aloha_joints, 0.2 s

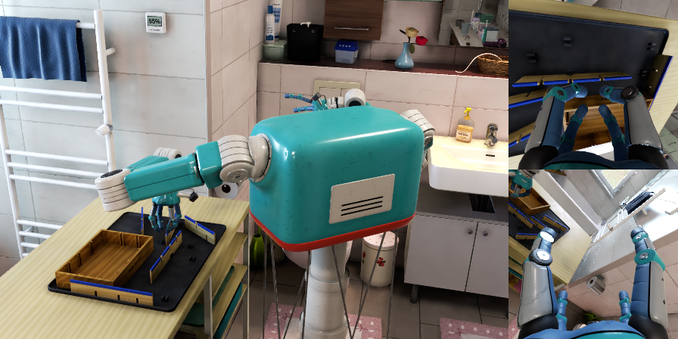R joints 32 37 -10 135 58 -68 100, 442 -120 1201, 59 75 -31, 79 -61 1, 126, tips 0 -73 123, 72 0 123, 0 72 123, -72 0 123. L joints 35 67 -45 114 -107 101 -123, 345 377 929, -19 15 -97, -98 -15 17, 29, tips 0 22 123, 21 0 123, 0 -21 123, -21 0 123. Torso joints 531. Base. Camera -1138 797 1754, 83 -41 -38, -43 -90 1
[0.615, 1.163, -0.791, 1.996, -1.868, 1.769, -2.146, 0.23, 0.000, 0.022, 0.123, 0.021, 0.000, 0.123, 0.000, -0.021, 0.123, -0.021, 0.000, 0.123, 0.556, 0.648, -0.174, 2.359, 1.020, -1.180, 1.739, 1.00, 0.000, -0.073, 0.123, 0.072, 0.000, 0.123, 0.000, 0.072, 0.123, -0.072, 0.000, 0.123, 0.531, 0.000, 0.000, 0.000]

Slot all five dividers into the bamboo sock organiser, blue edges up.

[0.655, 1.123, -0.903, 1.918, -1.895, 1.741, -2.168, 0.24, 0.000, 0.022, 0.123, 0.022, 0.000, 0.123, 0.000, -0.022, 0.123, -0.022, 0.000, 0.123, 0.556, 0.648, -0.174, 2.359, 1.020, -1.179, 1.739, 1.00, 0.000, -0.073, 0.123, 0.072, 0.000, 0.123, 0.000, 0.072, 0.123, -0.072, 0.000, 0.123, 0.531, 0.000, 0.000, 0.000]
